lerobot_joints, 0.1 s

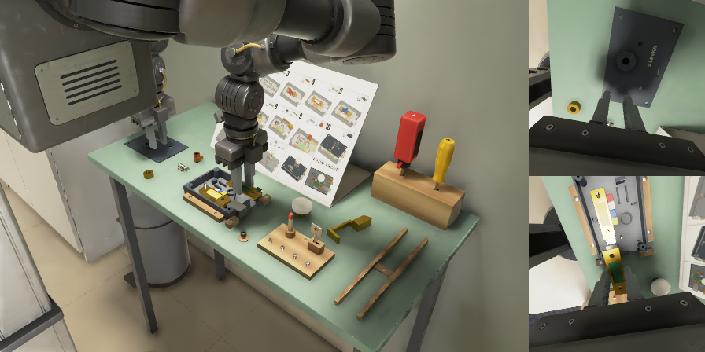R joints 73 10 -113 107 -70 -23 -84, 368 -87 92, 0 -1 -100, 100 0 0, 25. L joints 72 37 -120 105 -53 -23 64, 398 274 46, 0 0 -100, 100 0 0, 24. Torso joints 914. Base. Camera -173 -649 659, 60 56 -57, 68 -74 0
{"right_j1.pos": 73.2, "right_j2.pos": 10.0, "right_j3.pos": -113.2, "right_j4.pos": 107.4, "right_j5.pos": -70.0, "right_j6.pos": -23.2, "right_j7.pos": -83.5, "right_grip.pos": 23, "left_j1.pos": 72.3, "left_j2.pos": 36.8, "left_j3.pos": -120.3, "left_j4.pos": 104.7, "left_j5.pos": -53.0, "left_j6.pos": -23.5, "left_j7.pos": 64.2, "left_grip.pos": 21, "t1.pos": 913.6, "forward.pos": 0.0, "left.pos": 0.0, "turn_left.pos": 0.0}

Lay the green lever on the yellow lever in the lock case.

{"right_j1.pos": 70.6, "right_j2.pos": 1.9, "right_j3.pos": -112.7, "right_j4.pos": 99.0, "right_j5.pos": -69.9, "right_j6.pos": -22.7, "right_j7.pos": -83.3, "right_grip.pos": 0, "left_j1.pos": 72.3, "left_j2.pos": 36.7, "left_j3.pos": -120.3, "left_j4.pos": 104.8, "left_j5.pos": -53.1, "left_j6.pos": -23.5, "left_j7.pos": 64.3, "left_grip.pos": 21, "t1.pos": 913.6, "forward.pos": -0.1, "left.pos": 0.0, "turn_left.pos": 0.0}
